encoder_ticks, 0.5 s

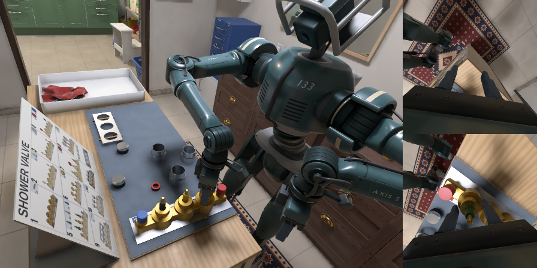R joints 89 5 -100 90 -91 80 -48, 403 58 78, 0 0 -100, 72 69 0, 53. L joints 110 72 -111 133 93 -85 0, 325 271 144, -1 0 -100, 87 50 0, 54. Torso joints 423. Base. Camera 738 408 649, -50 -63 -59, -83 54 13
3062,2102,907,3074,1013,2955,1500,53,3296,2871,788,3564,3109,1084,2044,54,423,0,0,2048

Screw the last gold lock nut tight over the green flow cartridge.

3061,2101,908,3072,1015,2958,787,53,3297,2871,788,3564,3109,1084,2044,54,423,0,0,2048
